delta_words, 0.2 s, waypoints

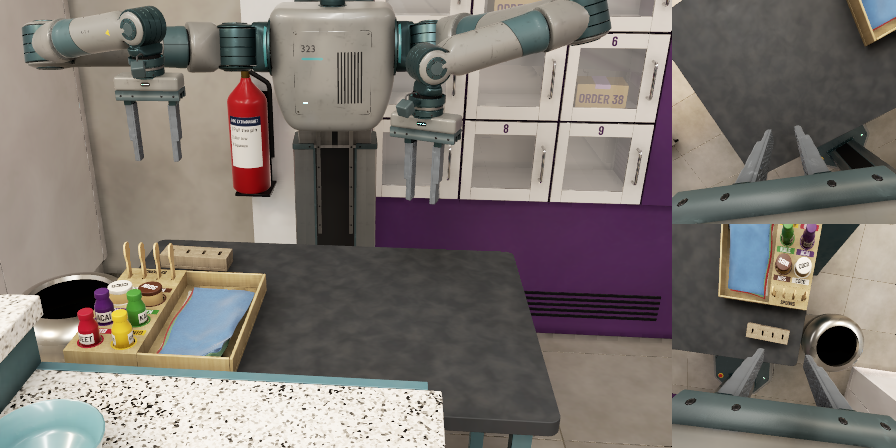R -371 473 1400, 1 100 0, -100 1 9, 70. L 168 532 1311, -1 100 -1, -90 0 44, 38. Base. Camera 731, 0 41 91, 100 1 0

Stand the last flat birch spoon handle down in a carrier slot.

done
